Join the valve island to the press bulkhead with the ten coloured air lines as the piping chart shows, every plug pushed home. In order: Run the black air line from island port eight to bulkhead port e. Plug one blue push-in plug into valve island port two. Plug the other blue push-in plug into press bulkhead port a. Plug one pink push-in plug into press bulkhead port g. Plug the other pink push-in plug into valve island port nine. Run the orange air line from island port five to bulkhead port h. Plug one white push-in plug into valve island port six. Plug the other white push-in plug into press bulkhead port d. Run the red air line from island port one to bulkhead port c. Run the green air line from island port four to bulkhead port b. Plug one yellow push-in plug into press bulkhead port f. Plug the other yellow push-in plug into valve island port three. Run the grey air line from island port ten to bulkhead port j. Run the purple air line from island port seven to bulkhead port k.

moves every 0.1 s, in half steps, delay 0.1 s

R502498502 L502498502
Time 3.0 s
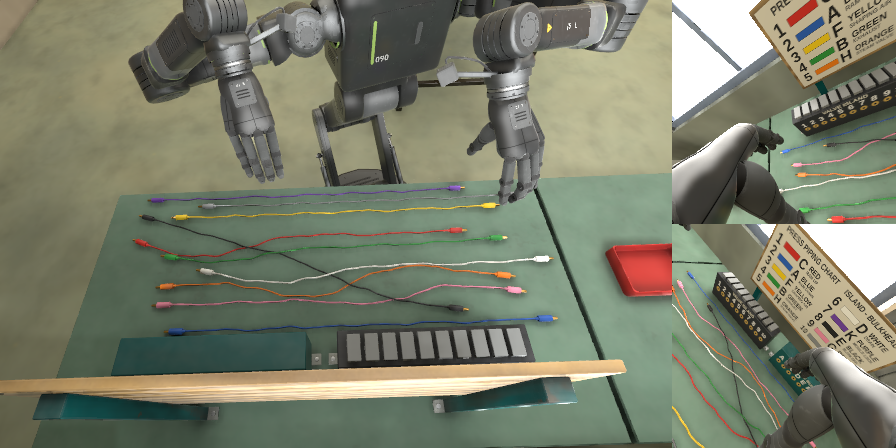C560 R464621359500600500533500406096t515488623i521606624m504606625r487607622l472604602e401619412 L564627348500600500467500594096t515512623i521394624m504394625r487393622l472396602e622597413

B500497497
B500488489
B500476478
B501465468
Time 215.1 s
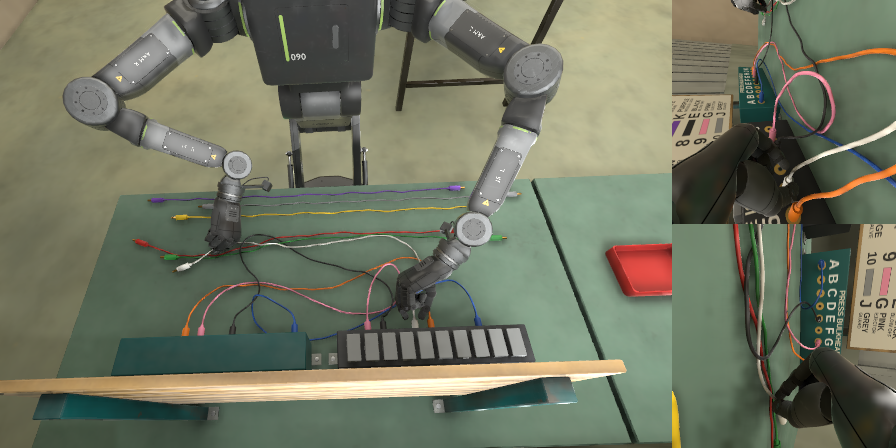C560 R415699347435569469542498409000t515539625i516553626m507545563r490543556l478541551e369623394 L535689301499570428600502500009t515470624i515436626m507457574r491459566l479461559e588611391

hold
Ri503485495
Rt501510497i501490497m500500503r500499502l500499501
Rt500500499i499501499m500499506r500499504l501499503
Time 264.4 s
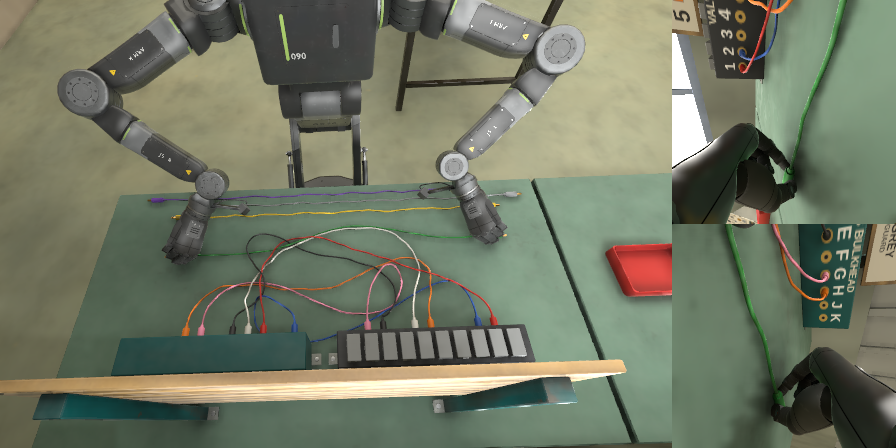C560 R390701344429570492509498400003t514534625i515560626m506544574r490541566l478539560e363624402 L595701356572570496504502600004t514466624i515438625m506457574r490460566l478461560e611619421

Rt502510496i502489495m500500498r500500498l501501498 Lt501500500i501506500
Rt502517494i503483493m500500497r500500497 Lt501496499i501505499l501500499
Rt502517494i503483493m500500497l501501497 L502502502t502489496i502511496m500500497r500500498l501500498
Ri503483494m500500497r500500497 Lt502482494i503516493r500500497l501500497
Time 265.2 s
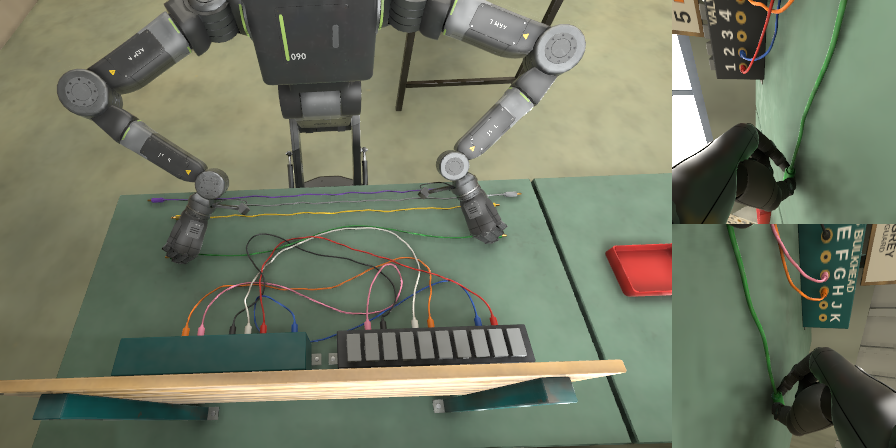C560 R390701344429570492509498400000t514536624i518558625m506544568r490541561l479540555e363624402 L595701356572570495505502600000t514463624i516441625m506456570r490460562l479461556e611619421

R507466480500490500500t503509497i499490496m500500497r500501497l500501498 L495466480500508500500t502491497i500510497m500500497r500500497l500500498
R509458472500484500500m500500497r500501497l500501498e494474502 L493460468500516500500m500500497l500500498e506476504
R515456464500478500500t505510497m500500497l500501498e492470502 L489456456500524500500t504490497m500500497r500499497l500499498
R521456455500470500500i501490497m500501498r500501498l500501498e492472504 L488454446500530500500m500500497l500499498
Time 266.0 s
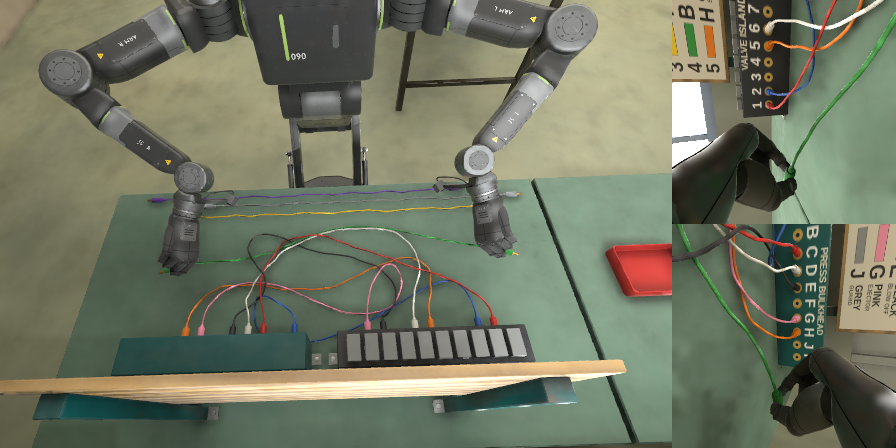C560 R398685327435570469543499410002t516535624i516558625m507545563r490542556l478542551e361615403 L591686336566569472538501592001t515464624i516441625m507456564r490459557l479459552e613611423

R555480460498462498500t502519493i503482493 L468480451500538500500t503479492i504520492r500499499l500499499
R565488464500460500500t502521492i504480491 L461488455500540500500t503477490i504522490
R571494468500460500500t502523491i504478490 L457496461500538500500t503477491r500498499
R575496468500462500500e523492471 L457498463498538502500t504478491
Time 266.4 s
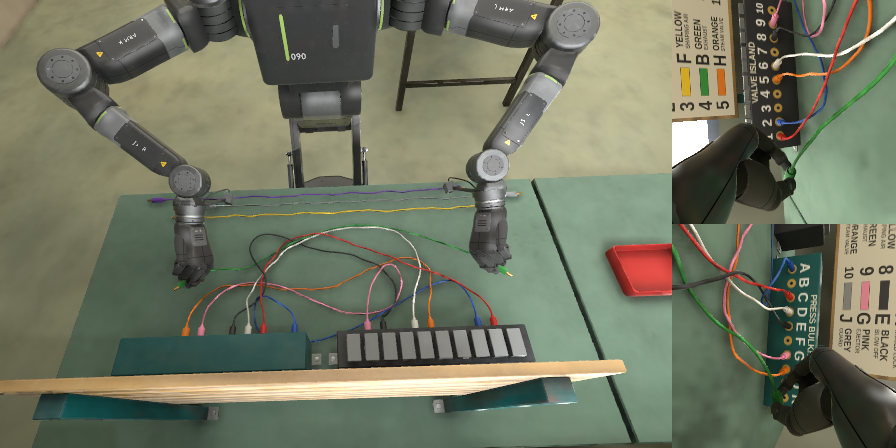C560 R413682317448570450569499427001t515536624i519558625m507545563r490543556l478542551e363613400 L582682324554570453564501576000t514463624i516441625m507455563r490458556l478458551e612609420

R575496468498462498500t503523491i501478490e525488469 L455496461498538502500t504481493i503519492
R575496470498462498500t505520493i500481492e527488469 L455496461500538500500t504483494i503516494m500500499
R573498472500462500500t507522492i502479491e527492471 L455496463500538500500t504485495i503514495
R573496472500462500500t506520493i503482493 L455496467500538500500t503488496i502512496
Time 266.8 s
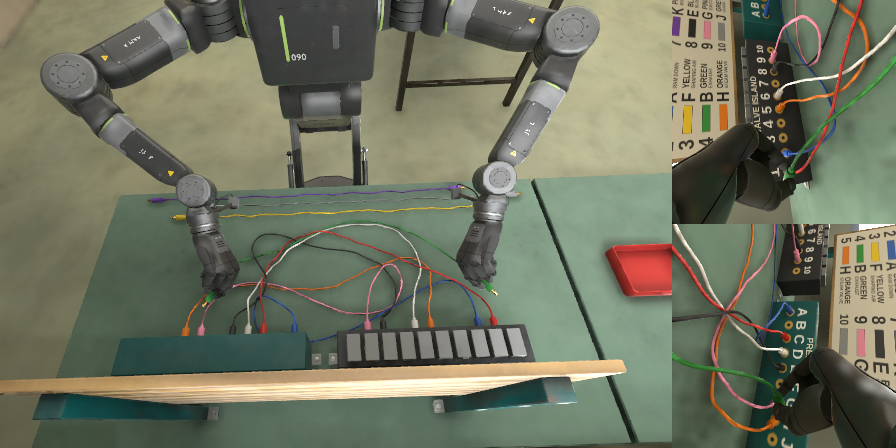C560 R430682310464570438586498449001t514535624i516558625m507545563r490543556l478542551e369611393 L572682315539570440583502556001t514464624i516441625m507455562r490457556l478458551e608608414

R573498474500460498500t505522491i504479491 L455498469500538502500t503485495i502514495
R573498478500462498500t503523490i504478490 L455498473500538502500t502490497i500510497
R573500480500462500500 L457500477500538500500i501510497
R575500480500462500500t502519493i503480492 L455500479498538500500
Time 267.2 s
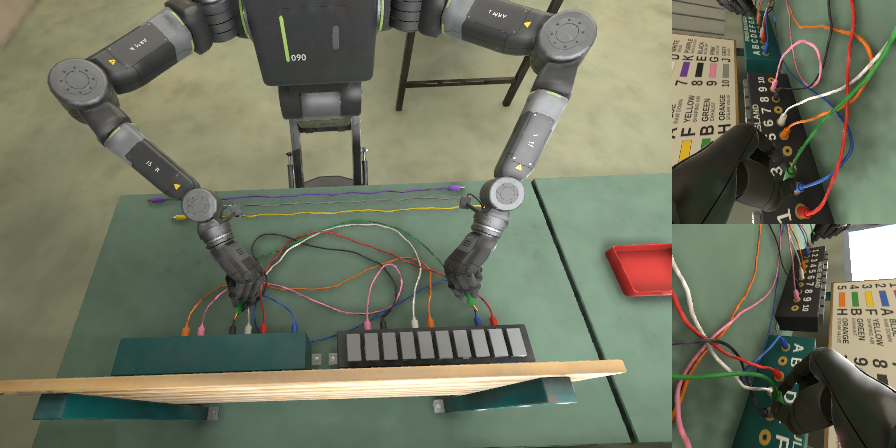C560 R446682305483570430597498474000t516536624i519558625m507545563r490543556l478542551e377609386 L562683308521570431595502531001t515464624i516441626m507455562r490457556l478458551e603605406

R569504480500464498500t502516494i500482493 L459502479498536500500
R561508482500466498500t503514495i499484494 L463508481500534500500
R545512483500472500500t504516494i499482492 L473512481500528500500
R530516487500480500500t503510497i500489496m500500499r499501499 L480516485500520500500
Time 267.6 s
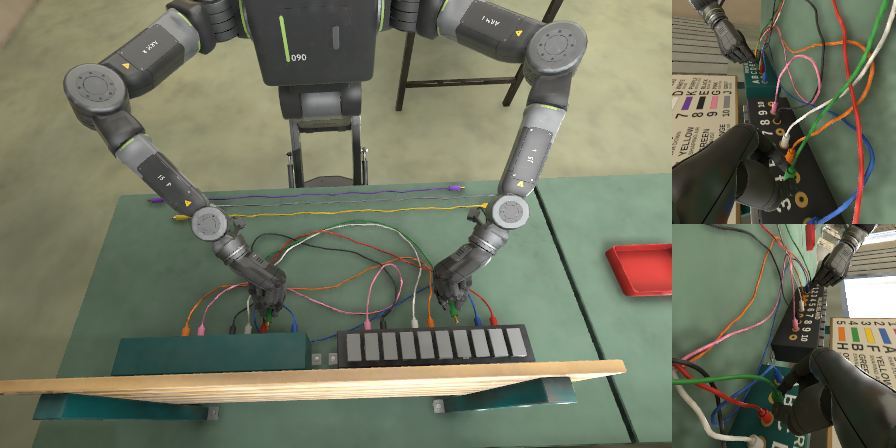C560 R460684300500570429600498498001t515536624i516558625m507545563r490543556l478542551e388607379 L554685303504569428600502507001t515464624i516441626m507455562r490457556l478458551e597607399

R516516491498488500500t503510497 L488516490500512500500
R506514496498494500500i502490497 L494512494500506500500
R500506498500498498500t501511497 L498506498
R498502502500498498500
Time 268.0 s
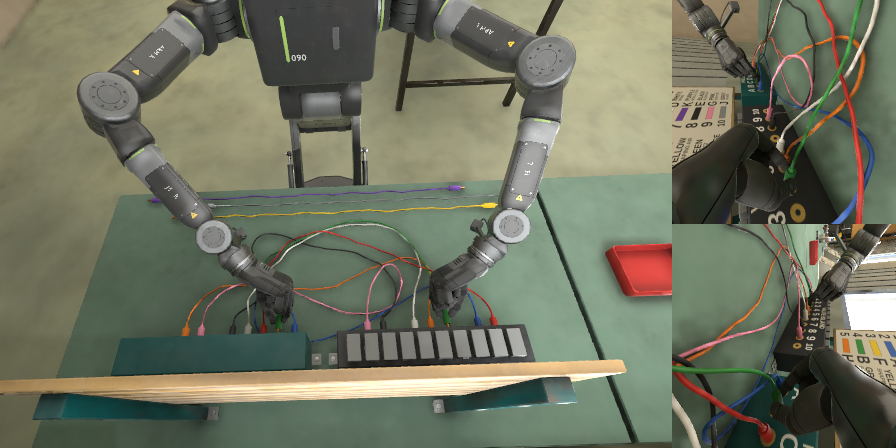C560 R462687298504569428600498504002t517535624i516558625m507545562r489543555l478542551e391610378 L553688301499570428600502501001t515464624i516441626m507455562r490457556l478458551e594610396

R498500502
hold
hold
R500502500500500502500 L500504502
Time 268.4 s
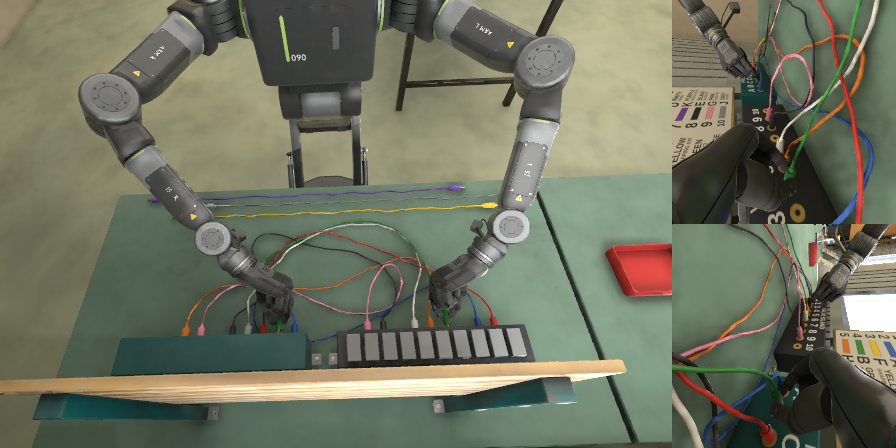C560 R462688298505570428600497505002t516535624i516558626m507545562r489543555l478542551e391611378 L552688301499570428600502501001t515464624i516441626m507455562r490457556l478458551e594610396

R500506500 L502508502
R500504496 L502506498
R498502494 L502502494
R498500492 L500498492
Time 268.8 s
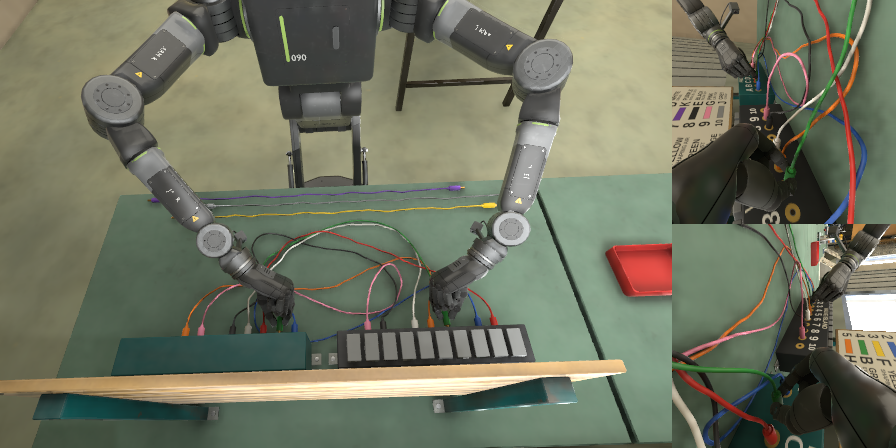C560 R462689297505570428600498505002t516535624i516558626m507545562r489543555l478542551e392611377 L553689300499570428600502501001t515464624i516441626m507455562r490457556l478458551e593612395

R498500494 L500498494
hold
Lt499488496i502513495
Lt500485495i503515494
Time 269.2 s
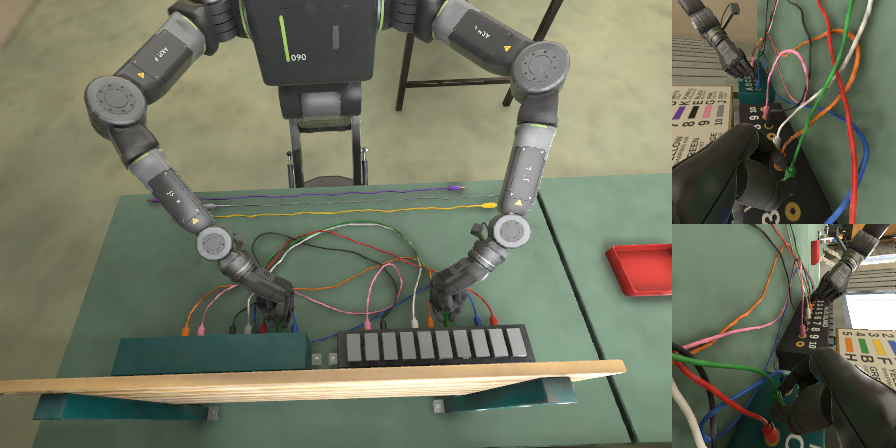C560 R462689296505570428600498505002t516535624i516558626m507545562r489543555l478542551e393611377 L553689300499570428600502501001t516464624i516441625m507455562r490457556l478458551e592612395

Lt500483494i503517493
Rt500511496 Lt501480492i504519492
Lt501478491i503521491
L498496502t501477490i503522490
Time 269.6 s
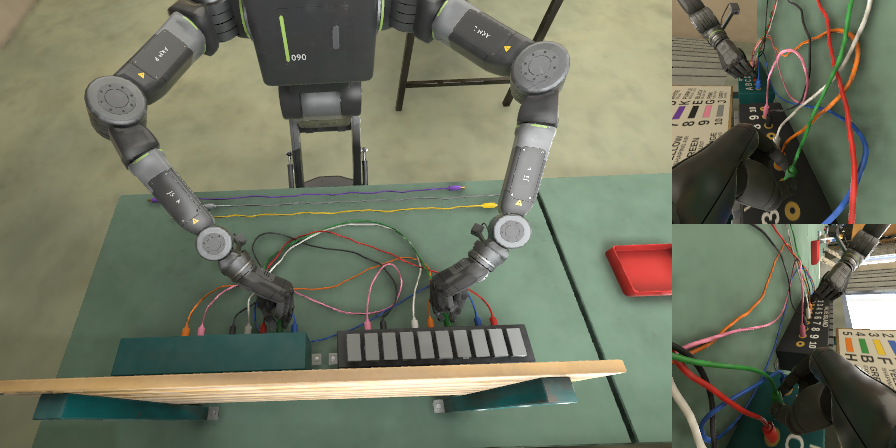C560 R462689296505570428600498505002t516535624i516558626m507545562r489543555l478542551e393611377 L553690300499570428600502501000t516464624i518441625m507455562r490457556l478458551e592612395

R500496498 L498496508t502478491
L500496508
R498496498i501488496m500500501 Lt502485495i502516494
Rt500514496i502486495 Lt502491497i500510496
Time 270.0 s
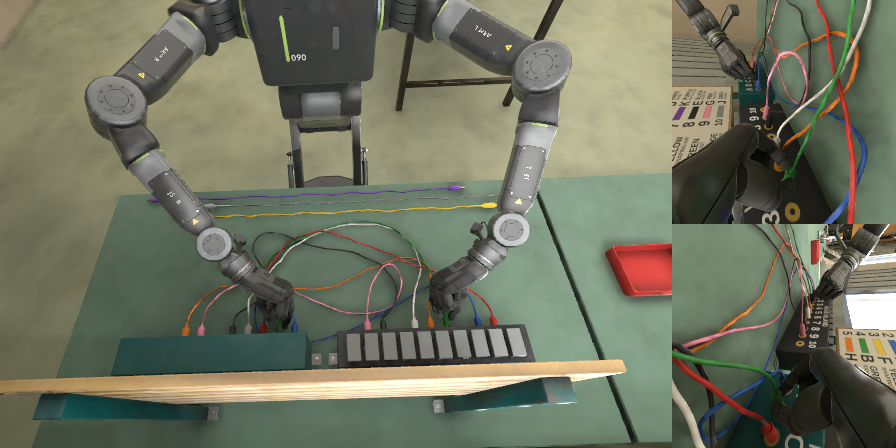C560 R462689296505570428600498505002t516535624i516558626m507545562r489543555l478542551e393611376 L553689300500570428600502501000t514463624i518441625m507455562r490457556l478458551e593612395

Rt501516494i503484493
Rt501519493i503481492 L498498502t503490497i500510497
Rt501521492i503480491
R500498500t501523491i504478490
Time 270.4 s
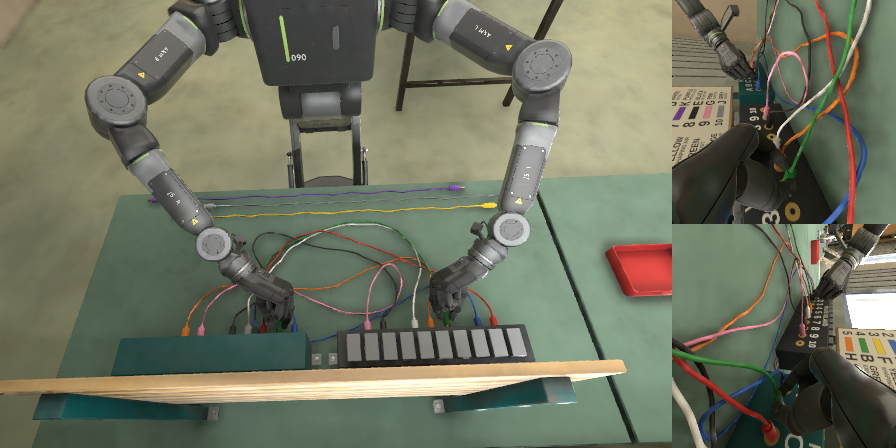C560 R462689296505570428600498505001t516535624i516558625m507545563r489543555l478542551e393611376 L553689301500570428600502501001t514464624i516441625m507455562r490457556l478458551e593612396

hold
L498498504
hold
hold
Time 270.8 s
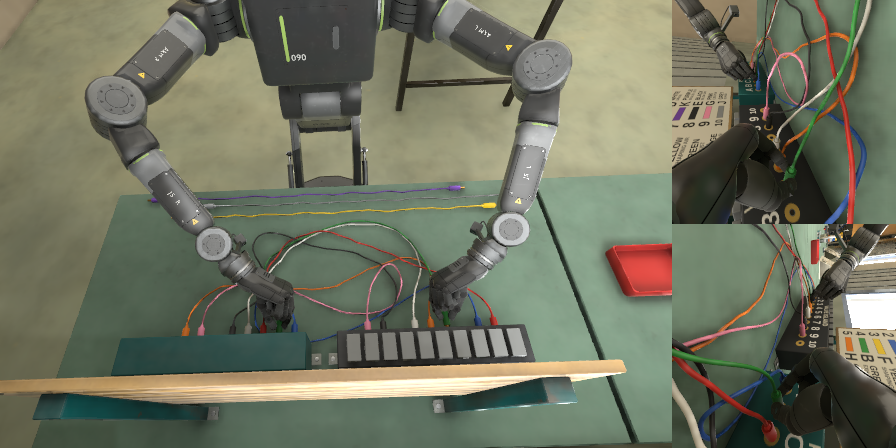C560 R462689296505570428600498505001t515536624i517558625m507545563r489543555l478542551e393611376 L553690301499570428600502501001t515464624i516441625m507455562r490457556l478458551e593612396

hold
L500496502
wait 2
L500496500
L500496496
L498496494
L498498496
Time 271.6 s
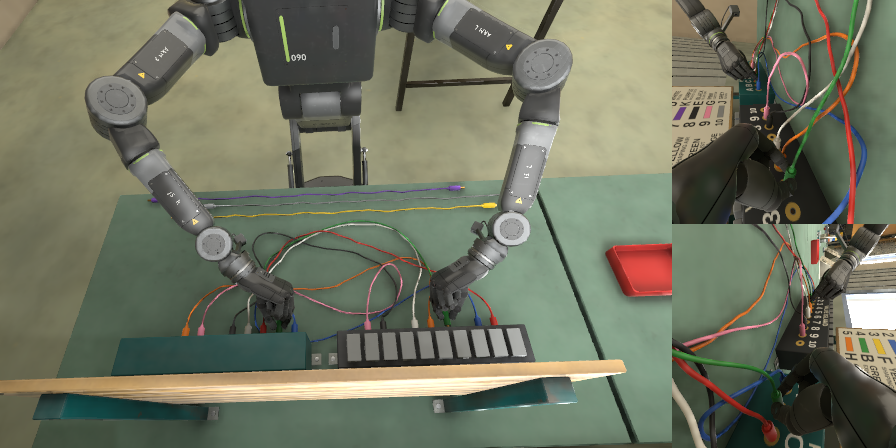C560 R462689296504570428600498505001t515536624i517558625m507545563r489543555l478542551e393611376 L553689300500570428600502501001t515464624i516441625m507455562r490457556l478458551e593611396

hold
hold
hold
hold
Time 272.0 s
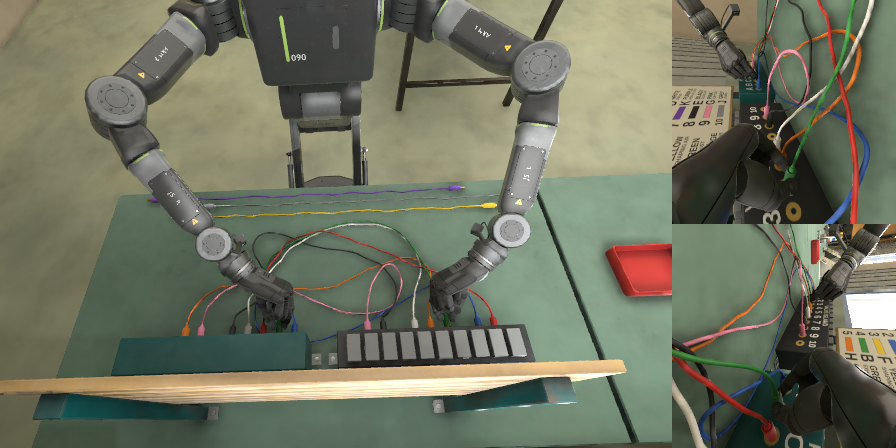C560 R462689296504570428600498505001t515536624i517558625m507545563r489543555l478542551e393611376 L553689300499570428600502501001t515464624i516441625m507455562r490457556l478458551e593612395

L500498498
hold
Lt500489497i502512496
Lt500487496i502514495
